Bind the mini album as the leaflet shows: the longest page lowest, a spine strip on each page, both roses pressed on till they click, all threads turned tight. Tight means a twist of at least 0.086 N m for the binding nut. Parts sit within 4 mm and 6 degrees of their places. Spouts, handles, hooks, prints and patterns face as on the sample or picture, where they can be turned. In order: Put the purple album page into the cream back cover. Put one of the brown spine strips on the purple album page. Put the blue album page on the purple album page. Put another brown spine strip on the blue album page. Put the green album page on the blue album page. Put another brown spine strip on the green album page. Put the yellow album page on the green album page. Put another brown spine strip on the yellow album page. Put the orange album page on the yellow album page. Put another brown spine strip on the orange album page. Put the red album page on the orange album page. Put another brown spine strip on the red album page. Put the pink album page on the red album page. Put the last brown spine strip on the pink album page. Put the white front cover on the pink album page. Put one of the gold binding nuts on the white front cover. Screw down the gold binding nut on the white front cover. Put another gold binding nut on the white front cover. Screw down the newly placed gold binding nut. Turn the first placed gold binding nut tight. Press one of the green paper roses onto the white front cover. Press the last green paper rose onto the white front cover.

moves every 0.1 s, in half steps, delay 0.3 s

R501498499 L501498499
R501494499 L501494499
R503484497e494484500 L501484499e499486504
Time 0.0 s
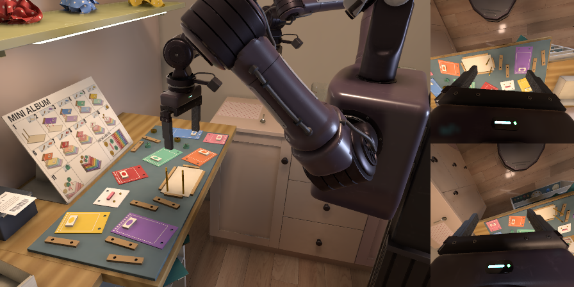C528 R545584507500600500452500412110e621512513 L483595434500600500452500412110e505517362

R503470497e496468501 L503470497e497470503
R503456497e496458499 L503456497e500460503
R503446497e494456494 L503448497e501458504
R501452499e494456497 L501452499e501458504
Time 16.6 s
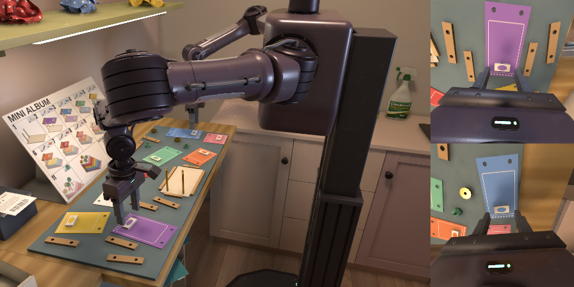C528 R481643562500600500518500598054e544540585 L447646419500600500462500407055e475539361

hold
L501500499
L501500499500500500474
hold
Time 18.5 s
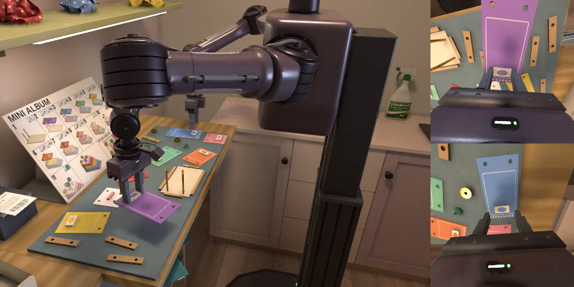C528 R481643562500600500518500598054e544540585 L450632427500600501446500416039e475534363

L551496613501578501500e472488610
L551500613503576500500e480490616
L551500610501574499500e490492617
L547498600500566500500
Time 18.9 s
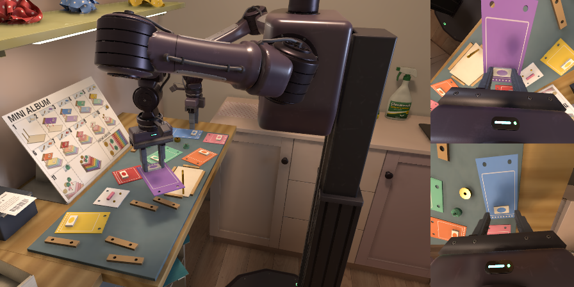C528 R481643562500600500518500598054e544540585 L460627452500600500410500457039e467528382

L538498586501554501500
L527498558501536501500
L518500533501520499500
L507504513501510499500
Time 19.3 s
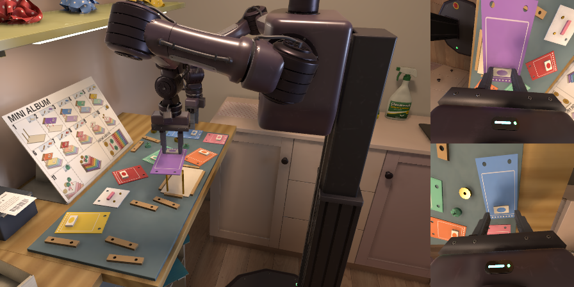C528 R481643563500600500518500598054e544540585 L471627476500600500400500510039e465526407

L501510501
L500508497
L501504499
hold
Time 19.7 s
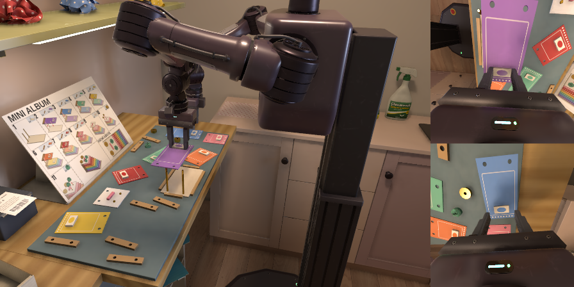C528 R481643562500600500518500598054e543540585 L474628483500600500403500524039e466527417

hold
L501498496
hold
hold
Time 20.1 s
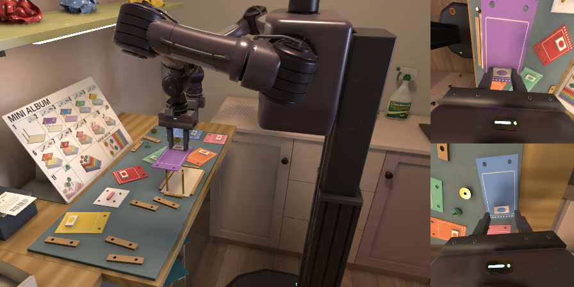C528 R481643562500600500518500598054e544540585 L474629483500600500403500524039e466527417

hold
hold
hold
L501498496
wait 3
L507500499
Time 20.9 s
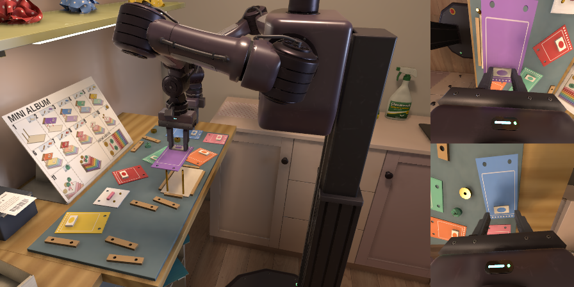C528 R481643562500600500518500598054e544540585 L474629483500600500403500524039e466527416

L516500499
L524498499
L530498499
L527498499
L518500499
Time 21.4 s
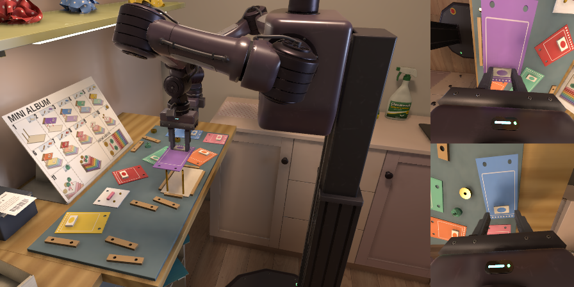C528 R481643562500600500518500598054e544540585 L476629483500600500403500524039e466527417

L508506497
L503512497e500504506
L501518496e501506510
L501522499
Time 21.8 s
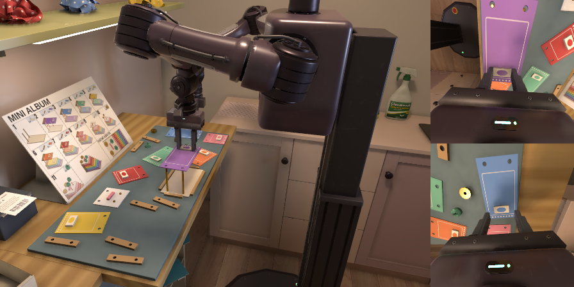C528 R481643562500600500518500598054e544540585 L480629483500600500403500524039e466528418

L501520499
L503510497
L503502497
hold
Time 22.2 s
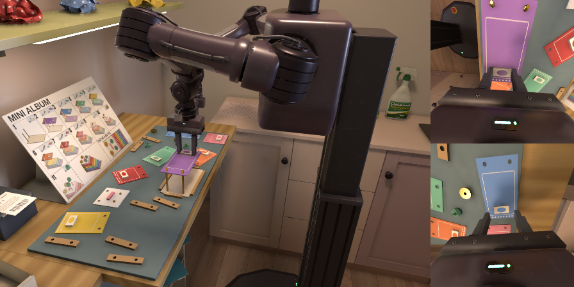C528 R481643562500600500518500598054e544540585 L480634483500600500403500524039e466529419

hold
L500508497
L500518497
L503534497
L503546497
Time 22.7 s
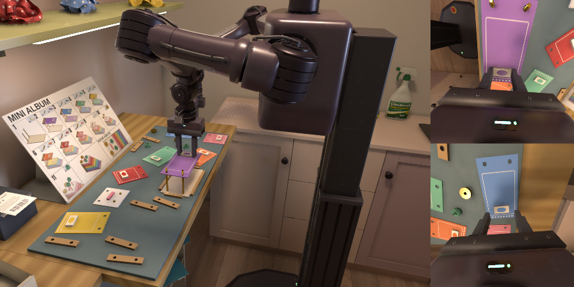C528 R481643562500600500518500598054e544540585 L480634483500600500403500524039e466530419

L501554499
L500552497501502501500
L503538497
L503522497500500500510
